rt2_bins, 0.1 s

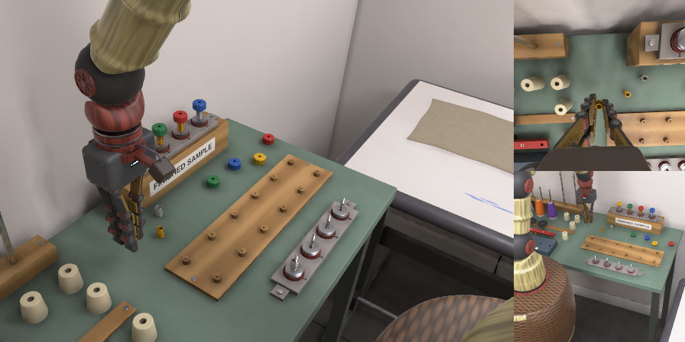R 590 -11 70, 0 -1 -100, 3 -100 1, 11. Camera 147 349 623, 42 -68 -60, -82 -57 7

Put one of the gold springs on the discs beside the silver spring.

0 117 118 132 128 128 128 240
